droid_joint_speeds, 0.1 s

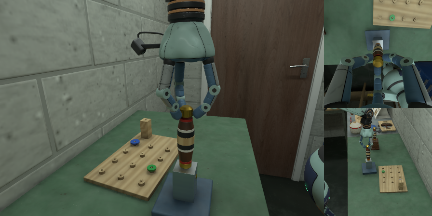R joints -48 12 104 -6 59 156, 299 329 1076, 0 -1 -100, -26 -97 1, 26, tips 0 -21 146, 18 10 146, -19 10 146. Torso joints 285. Base. Camera 133 633 1190, 56 -77 -30, -82 -58 -2

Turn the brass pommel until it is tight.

[-0.01, 0.00, 0.01, -0.02, -0.02, -2.11, 0.80, 0.000, -0.010, 0.005, 0.000, 0.000, 0.000, 0.000, 0.000, 0.000, 0.000, 0.000, 0.000, 0.00]
